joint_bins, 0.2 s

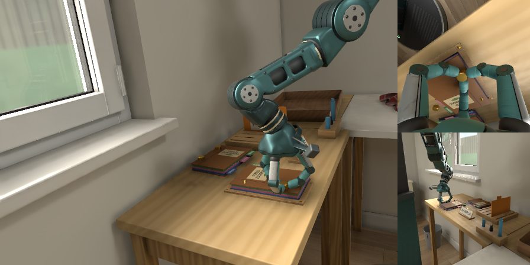R joints -21 33 37 11 -108 17, 427 153 22, 0 0 -100, 100 7 0, 17, tips 0 -19 136, 13 7 135, -15 9 136. Torso joints 811. Base. Camera 509 811 374, 14 -95 -28, -99 -11 -12

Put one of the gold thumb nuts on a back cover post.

140 113 155 171 139 199 4 128 128 128 128 128 128 128 128 127 128 128 128 128
